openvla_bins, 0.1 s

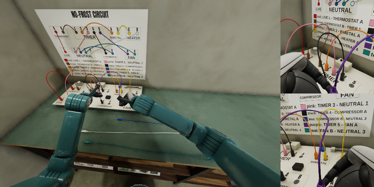R -110 55 545, -69 45 57, 18 -66 73, 0, tips 15 36 124, 16 59 125, 7 45 63. L -254 7 582, 34 13 93, 84 40 -36, 0, tips 14 -36 125, 16 -58 126, 7 -45 64. Base. Camera 525, 0 -75 -66

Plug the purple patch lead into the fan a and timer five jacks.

128 127 134 128 128 128 1 128 127 129 128 129 129 128 128 128 129 121 138 129 118 119 0 128 127 128 128 129 128 128 128 128 128 128 128
